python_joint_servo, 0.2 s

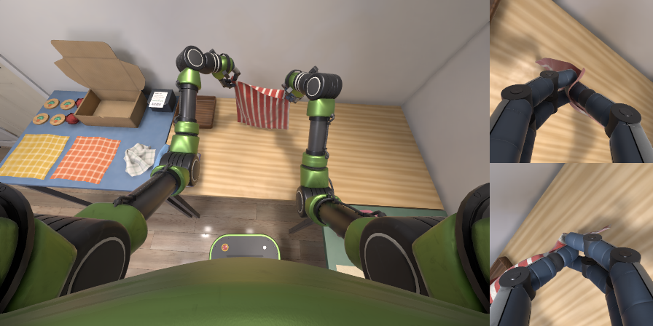R joints 0 21 113 25 -76 136, 680 -182 287, 48 -4 -87, -65 -69 -33, 0, tips 0 -1 143, 12 3 146, -12 -1 144. L joints -5 37 83 49 -73 119, 764 51 282, 40 -28 -87, 31 -86 41, 0, tips 0 2 145, 12 -3 146, -12 -4 147. Torso joints 643. Base. Head 0 63. Camera 98 0 829, 45 0 -89, 0 -100 0
right.servo_j([0.000, 0.369, 1.975, 0.437, -1.323, 2.373])
right.gripper.move(0.000)
right.move_thumb(0.000, -0.001, 0.143)
right.move_index(0.012, 0.003, 0.146)
right.move_middle(-0.012, -0.001, 0.144)
left.servo_j([-0.082, 0.650, 1.451, 0.851, -1.283, 2.070])
left.gripper.move(0.000)
left.move_thumb(0.000, 0.002, 0.145)
left.move_index(0.012, -0.003, 0.146)
left.move_middle(-0.012, -0.004, 0.147)
torso.move(0.643)
base.move(0.000, 0.000, 0.000)
head.move(0.001, 1.099)

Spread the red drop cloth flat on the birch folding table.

right.servo_j([0.014, 0.415, 1.912, 0.495, -1.282, 2.382])
right.move_thumb(0.000, 0.021, 0.128)
right.move_index(0.012, -0.020, 0.133)
right.move_middle(-0.012, -0.019, 0.133)
left.servo_j([-0.088, 0.594, 1.586, 0.728, -1.221, 2.223])
left.move_thumb(0.000, -0.027, 0.126)
left.move_index(0.012, 0.019, 0.133)
left.move_middle(-0.012, 0.021, 0.133)
